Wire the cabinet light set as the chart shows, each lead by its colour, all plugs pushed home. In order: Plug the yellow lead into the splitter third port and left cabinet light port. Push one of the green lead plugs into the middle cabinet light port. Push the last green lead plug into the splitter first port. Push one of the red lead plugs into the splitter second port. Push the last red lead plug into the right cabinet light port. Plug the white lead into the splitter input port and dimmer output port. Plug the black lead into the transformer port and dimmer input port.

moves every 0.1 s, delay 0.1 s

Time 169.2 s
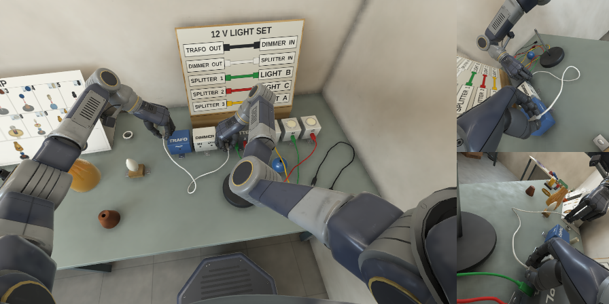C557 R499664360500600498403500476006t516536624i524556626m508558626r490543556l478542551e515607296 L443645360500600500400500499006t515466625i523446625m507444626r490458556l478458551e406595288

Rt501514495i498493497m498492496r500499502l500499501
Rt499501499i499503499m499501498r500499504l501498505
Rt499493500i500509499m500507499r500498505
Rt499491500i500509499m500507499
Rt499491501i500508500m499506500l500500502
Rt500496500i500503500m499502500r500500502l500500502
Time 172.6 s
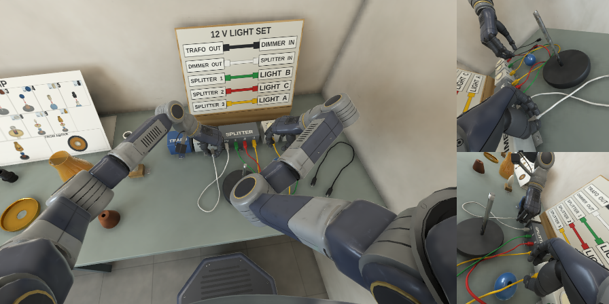C557 R542646349500600499414500551028t515526624i524568625m506568625r490540566l479539559e515614288 L486664353500600500400500492006t515466625i523446625m507444626r490458556l478458551e421607287

R500500499 L499500504496502499500t502475491
L499499505496502499500t502475490m498513493
L499499505t502475490i497511495
L499499503
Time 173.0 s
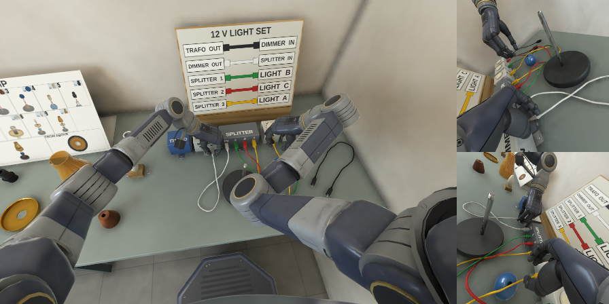C557 R542646349500600499414500551028t515526624i524568625m506568625r490540566l479539559e515614288 L485664354501600496400500494005t516465625i524446626m507444626r490457556l478458551e424605290

L498498501
L498497501
L497497503
L497498504
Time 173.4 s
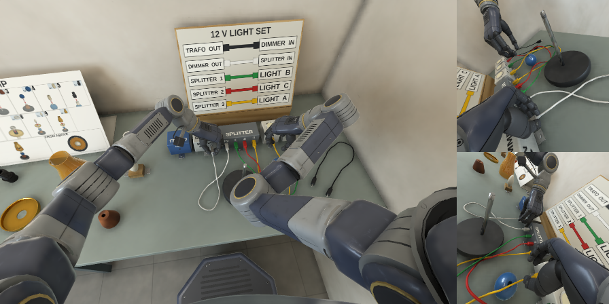C557 R542646349500600499414500551028t515526624i524568625m506568625r490540566l479539559e515614289 L485663355501600495400500495005t515465625i523446625m505444626r490457556l478458551e425604292

L497499505
L497499506
L496498507
L495498508
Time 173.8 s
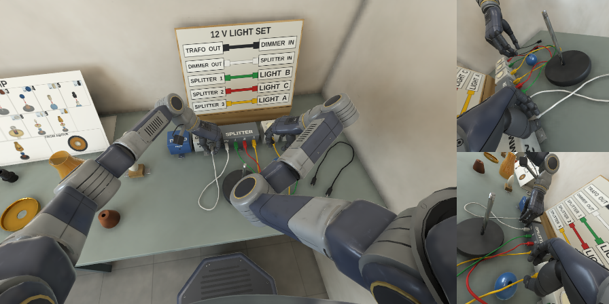C557 R542646349500600499414500551028t515526624i524568625m506568625r490540566l479539559e515614289 L484663357501600495400501495005t516465624i523446625m505443626r490457556l478458551e426603293

L495498509
L495498510
L495498509
L495498511
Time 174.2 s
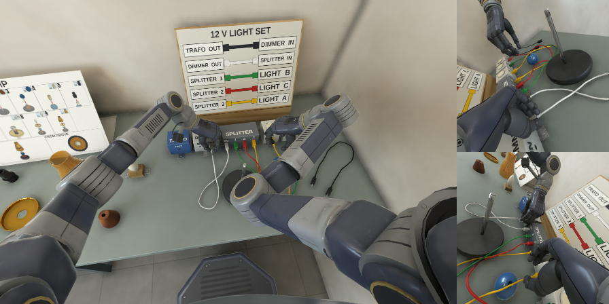C557 R542646350500600499414500551028t515526624i524568625m506568625r490540566l479539559e515614289 L484663358501600494400501495005t516464624i523445626m505443626r490457556l478458551e427602294

L495498512
L495498514
L499501501500500500500
hold
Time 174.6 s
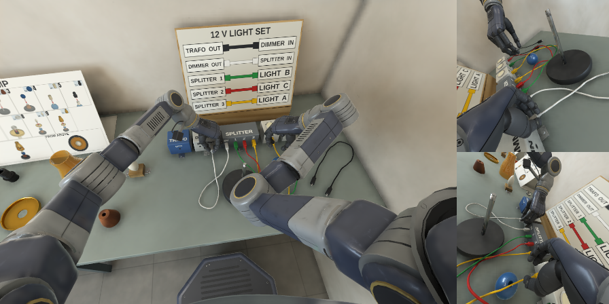C557 R542646350500600500414500551028t515526624i524568625m506568625r490540566l479539559e515614290 L484663360501600493400501496005t518463624i524444626m505442627r490457556l478458551e429601297

hold
L499500501
hold
hold
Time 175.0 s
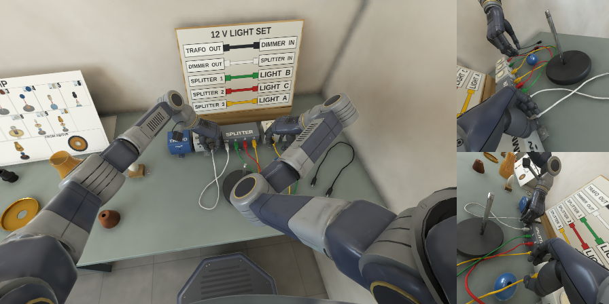C557 R542646350500600499414500551028t515526624i524568625m506568625r490540566l479539559e515614289 L484663358501600493400501497005t517463624i524444626m504442626r490457556l478458551e428602295

L499500500
L499500498
L500500496
L500500495
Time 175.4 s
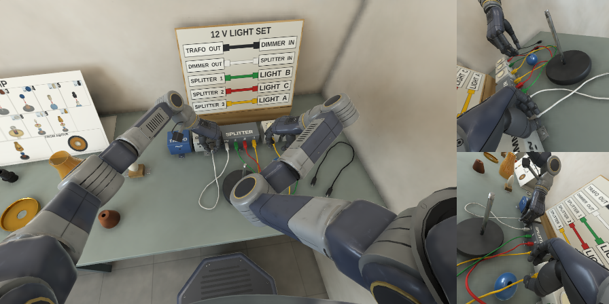C557 R542646349500600499414500551028t515526624i524568625m506568625r490540566l479539559e515614289 L484663358501600493400501496005t517463624i523444626m504442626r490457556l478458551e428602294

Lt501480493i498512496m501513494r500500499
Lt502478491i498513495m501514493
Lt502476491
L500500496
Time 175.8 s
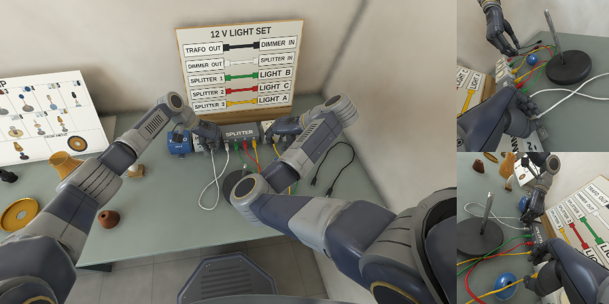C557 R542646349500600499414500551028t515526624i524568625m506568625r490540566l479539559e515614288 L484663357501600494400501496005t516464625i523446626m505443626r490457556l478458551e427603293

hold
hold
L500499498500500500500
hold
L500499498
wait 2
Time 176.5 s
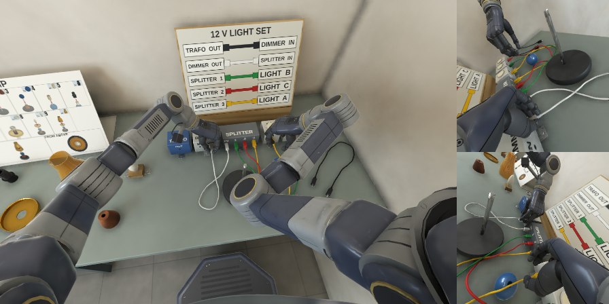C557 R542646349500600499414500551028t515526624i524568625m506568625r490540566l479539559e515614288 L484663357501600494400501496005t516464625i524446625m506443626r490457556l478458551e427603293

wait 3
Lt502476490
Lt501484494i498505497m500508495r500501502l500501501
Lt500498498i500495499m500499498r500501503l501502505
Lt499507500i501490500m500493499r500501506l501503506
L500499499t499508500i500489500m500493499r500501505l501502507
Lt499508501m500493500
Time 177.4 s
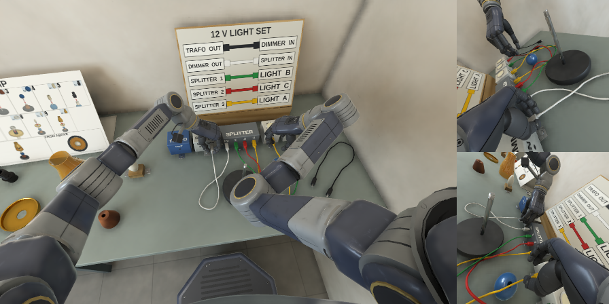C557 R542646349500600499414500551028t515526624i524568625m506568625r490540566l479539559e515614288 L484663357501600494400501496013t515467624i524439625m506438625r490459560l479461556e427603293

Lt500504500i499497500m500497500r500500502
Lt500501500r500500502
R501499498500502500500 L500497498m500501500r500500502
R504499496500507500500 L500490496t500499500r500500502
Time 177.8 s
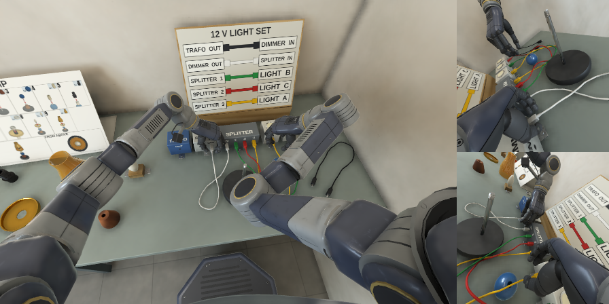C557 R542646349500600499414500551028t515526624i524568625m506568625r490540566l479539559e515614288 L484663357501600494400501496023t515472625i523434625m506434625r490459564l479461559e427603293

R507499494500514500500 L500480494500499500500r500500502
R509499492500520500500 L497466493500495500500
R511499491501524500500e487501485 L493455493500491500500r500501501
R512498490501526500500e485499485 L488450493501487500500
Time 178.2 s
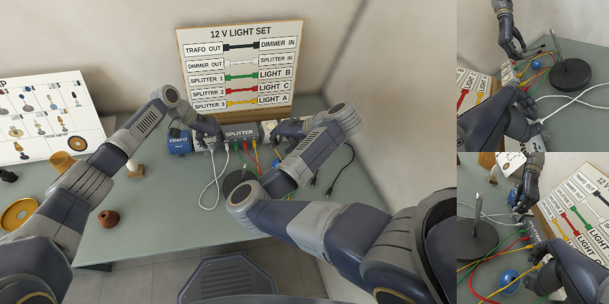C557 R545646347500600499429500570028t515526624i524568625m506568625r490540566l479539559e513615285 L483652355501600494400501490022t515472625i523434625m506435625r490459566l479461559e422603291

R512498490500527500500e485498485 L483451490501484500500
R512499490500527500500e485497484 L474459485500482501500
R512499491500526500500e485495485 L464469480500481501500t500501500m500499500
R513499491500526499500e484493486 L457481477501481500500
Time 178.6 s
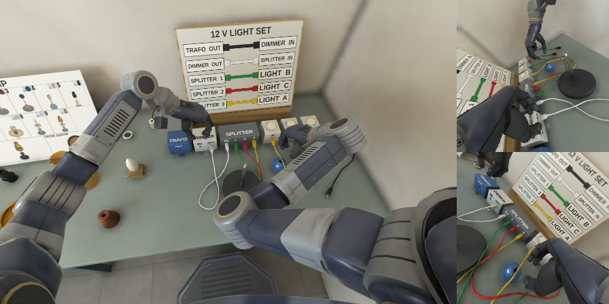C557 R552645342499600500468500595028t515526624i524568625m506568625r490540566l479539559e504613276 L471631349502600496407500462022t515472625i523434625m506434625r490460566l479461559e407603282

R512498491500526499500e483491487 L453491475501482500500i500499500e474513459
R512498490500526500500e483489488 L453497474500483501500
R513499490500526500500e482486490 L453499474500483501500t500501500m500499500
R513500491500526500500e482484492 L453500474500483501500
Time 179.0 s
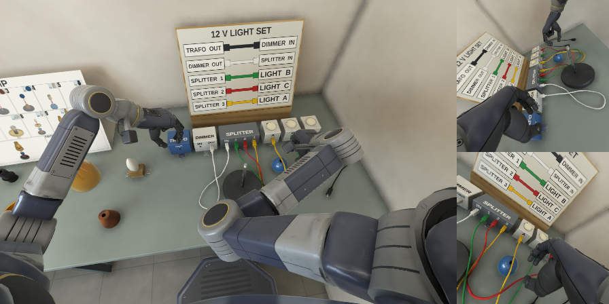C557 R557645339499600500508500600028t515526624i524568625m506568625r490540566l479539559e497608271 L450629339502600498421501438024t515473625i523433625m506433625r490460566l479461559e398610262

R513499491500526500500e482481494 L452500475500483501500t500501500i500499500
R513499491500526499500 L452499475500484501500
R513499491500526499500 L453499474500484501500t500501500m500499500
R513499491500526500500 L453500474500484502500
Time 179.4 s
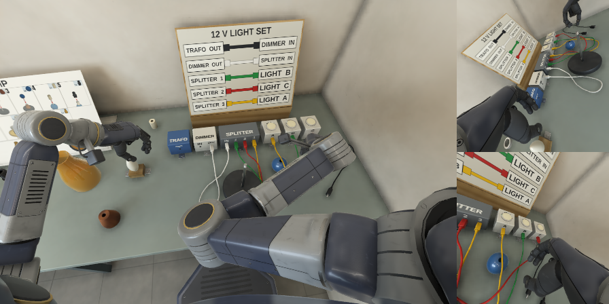C557 R563645335500600501546500589028t515526624i524568625m506568625r490540566l479539559e489600269 L428629328502600500440501420026t515474625i523433625m506433625r490460566l479461559e398616244

R513499491500526500500 L455500476500484502500i500499500
R513499491499526500500 L463499480500487501500
R513499491500526500500 L474499485499491501500e501501484
R514500491500526500500 L487499493499495501500
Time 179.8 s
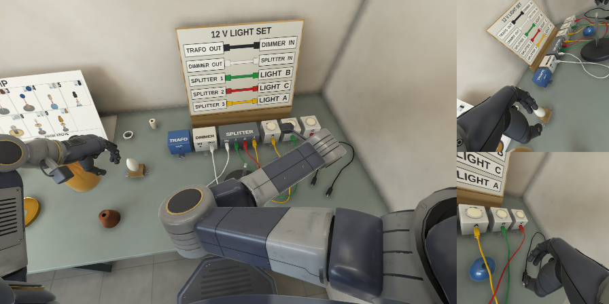C557 R568644332500600500574500567028t515526624i524568625m506568625r490540566l479539559e485590272 L413629320501600500456501410027t514474625i523432625m506432625r490460566l479461559e401619234

R514500491500526500500 L497499498
R514499491500526500500
R513499490500526500500
R514499490499527500500
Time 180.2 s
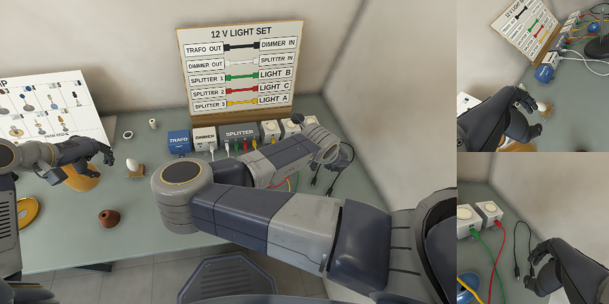C557 R574644327500600501596500529028t515526624i524568625m506568625r490540566l479539559e483577280 L410629319500600499458500409027t514474625i523432625m506432625r490460566l479461559e400619232

R514500490499527500500
R514502490500527499500
R514505490500526499500e510506515
R514510490500526500500
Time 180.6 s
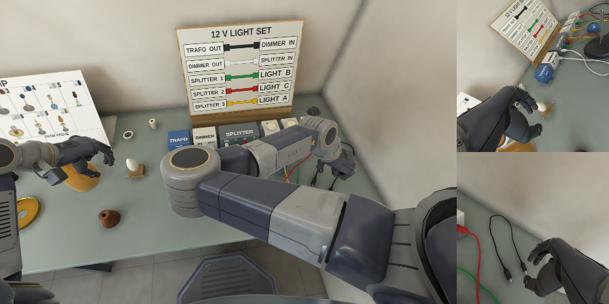C557 R579645324501600500600499493028t515526624i524568625m506568625r490540566l479539559e486578284 L410629319500600499458500409027t514474625i523432625m506432625r490460566l479461559e400619232

R515516490500527501500
R515523490500527500500
R514529490500525500500
R512529491500520500500e520513517
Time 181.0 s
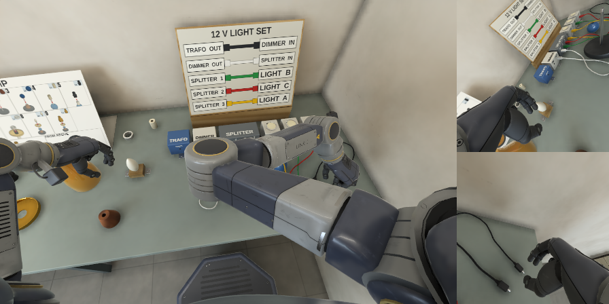C557 R585653320500600500589500454028t515526624i524568625m506568625r490540566l479539559e493583292 L410629319500600499458500409027t514474625i523432625m506432625r490460566l479461559e400619232

R509525493500514500500
R505514496501507500500
R502504499
R501500499
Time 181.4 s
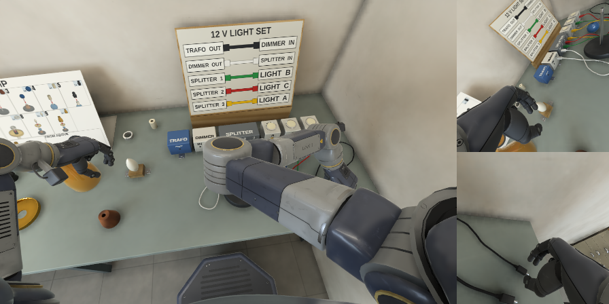C557 R587662318501600500580500439028t515526624i524568625m506568625r490540566l479539559e499588297 L410629319500600499458500409027t514474625i523432625m506432625r490460566l479461559e400619232

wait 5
R501500499
hold
hold
R505509503499500501500
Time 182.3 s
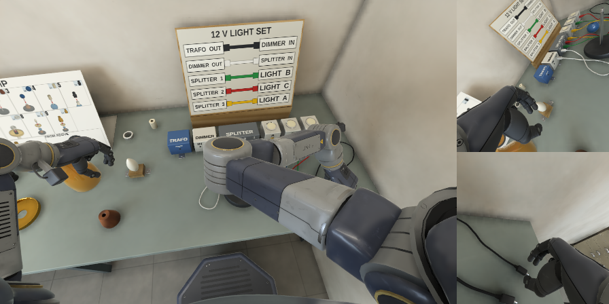C557 R588662318501600500580500440028t515526624i524568625m506568625r490540566l479539559e499588297 L410629319500600499458500409027t514474625i523432625m506432625r490460566l479461559e400619232

R509517506t500502500i500497500m500497500
R508519505t500503500i500499500m500498500
R506516503t500502500i500498500m500498500
R503511501t500504500i500498500m500498500
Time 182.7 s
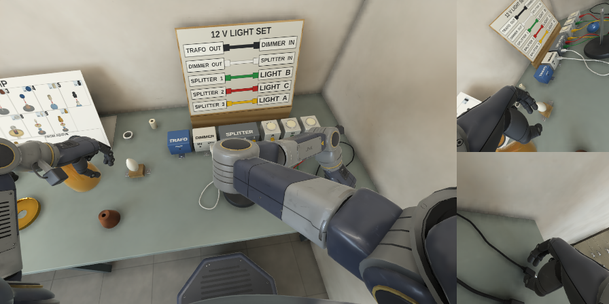C557 R591669320500600499580500440024t515528624i524567625m506566625r490540566l479539559e504593299 L410629319500600499458500409027t514474625i523432625m506432625r490460566l479461559e400619232

R501507500t500501500i500497500m500497500
Rt500503500i500496500m500495500
Rt500503500i500496500m500495500
Ri500495500m500495500
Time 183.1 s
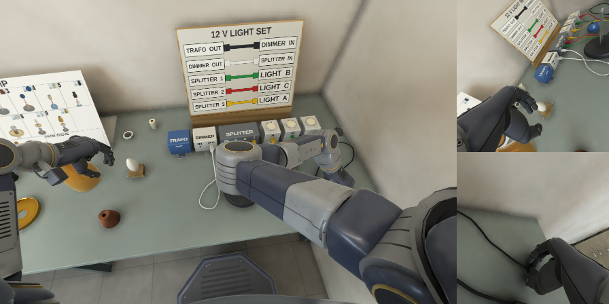C557 R591671320500600500580500440017t515531624i524563625m506562625r490540566l479539559e505594299 L410629319500600499458500409027t514474625i523432625m506432625r490460566l479461559e400619232

Rt500503501i500495500m500495500
Ri500495500m500495500
Rt500504500i500494500m500495500
Rt500499500i500495500m500500499
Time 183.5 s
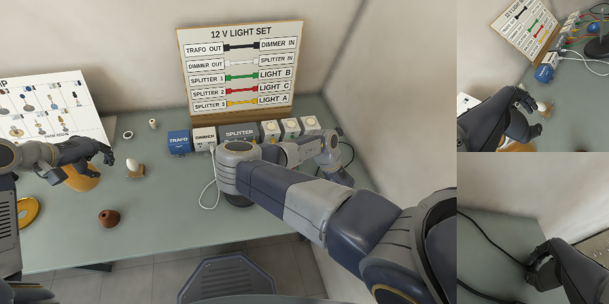C557 R591671320500600500580500440010t515533625i524558626m506558626r490540566l479539559e505594299 L410629319500600499458500409027t514474625i523432625m506432625r490460566l479461559e400619232

Ri500494500m500501499
Rt500501499i500497499m500498499
Rt500508498i499498499m500495499
Rt501515496i498496498m500492498r500500497l501501498
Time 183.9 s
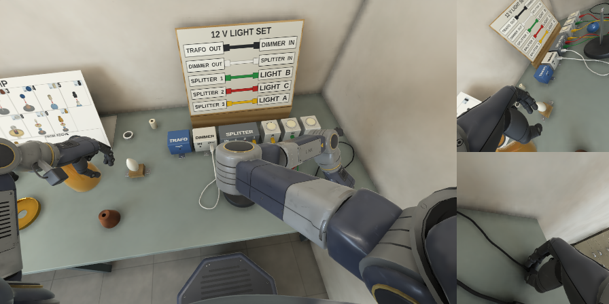C557 R591671320500600500580500440009t515532624i524554626m506558625r490540566l479539559e505594299 L410629319500600499458500409027t514474625i523432625m506432625r490460566l479461559e400619232

R500500499t502519494i498494497m499492496
R500493499i499493497m499492496r500500497l501500497e498493503
R501483499r500500497l500500498
R502472500500498500500t501516495r500500497l500500498
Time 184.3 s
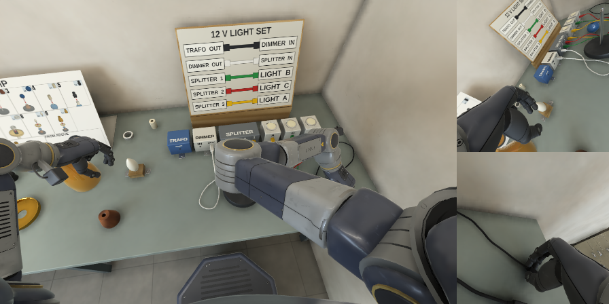C557 R591669320500600500580500440006t515535624i524555625m506557625r490540563l479539557e504592299 L410629319500600499458500409027t514474625i523432625m506432625r490460566l479461559e400619232

R502463502499495499500r500500497l500500498
R503456505498489497500e487482497
R504451507498483496500r500500497l500501498e485480495
R505448508498481496500e485482493
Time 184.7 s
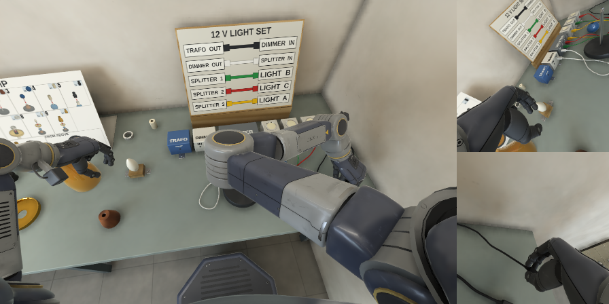C557 R592652322503600498587496450006t515535624i524555625m506557625r491540560l479539554e500586299 L410629319500600499458500409027t514474625i523432625m506432625r490460566l479461559e400619232

R505448508498481495500m500491496r500501498l500501498e487483493
R505449508498481495500e487482493
R505449508499481495500e489481494
R506449507499481494500r499501499l500501499e491479495
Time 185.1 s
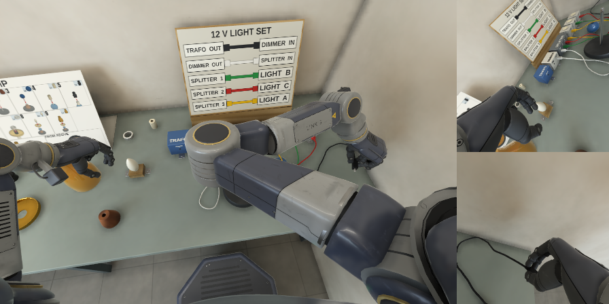C557 R594628326511599497597489478006t515535624i524555625m506557626r491541558l479541552e494577296 L410629319500600499458500409027t514474625i523432625m506432625r490460566l479461559e400619232

R505449506500482493500e491477494
R504449506500483493500e492478494
R503449505500484492500r500501499e492480492
R503448503501485491500e491480490
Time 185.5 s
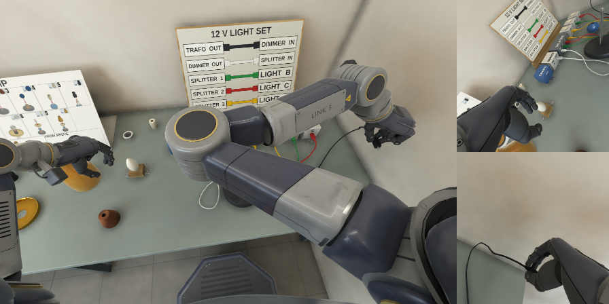C557 R596602329523597501597477507006t515535624i524555625m507557626r490541557l478542552e489565293 L410629319500600499458500409027t514474625i523432625m506432625r490460566l479461559e400619232

R503448503502486490500e492479491
R503449502502488490500e493481490
R502449501502489490500e494482490
R502449501503489489500e496479489
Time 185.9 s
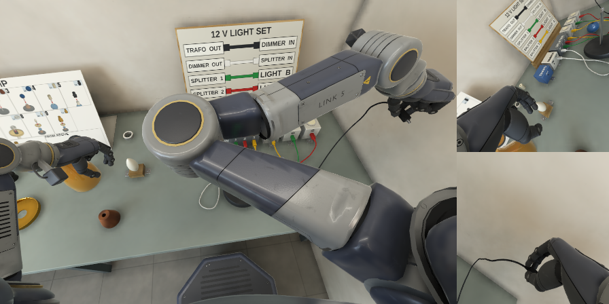C557 R597582331534593509591464523006t515535624i524555625m507557626r490542556l478542551e486557290 L410629319500600499458500409027t514474625i523432625m506432625r490460566l479461559e400619232

R502449501504489489500e495479488
R502449500504489490500e497489494
R502449500505489490500e502500503
R503449501505489490500e504504510
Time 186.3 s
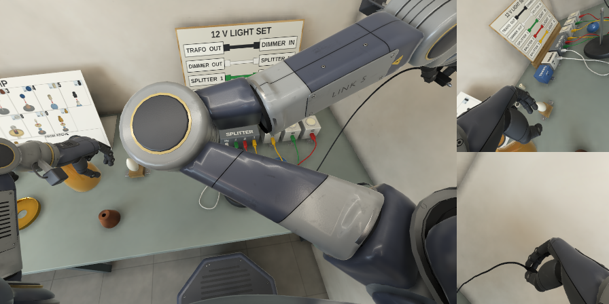C557 R598559332546586521579449535006t515535624i524555625m507557626r490542556l478542551e485549285 L410629319500600499458500409027t514474625i523432625m506432625r490460566l479461559e400619232

R503449501505489490500e507500513
R503449500506488490500e509494514
R503451500507489491500e512493517
R503459499506491492500e513495517
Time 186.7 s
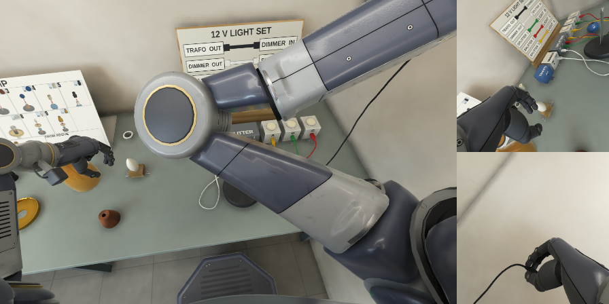C557 R599536333554576536563435542006t515535624i524555625m507557626r490542556l478542551e488548290 L410629319500600499458500409027t514474625i523432625m506432625r490460566l479461559e400619232

R502471499504493494500e511497514
R502484500e509501512
Re506505509
R501499499501499500500
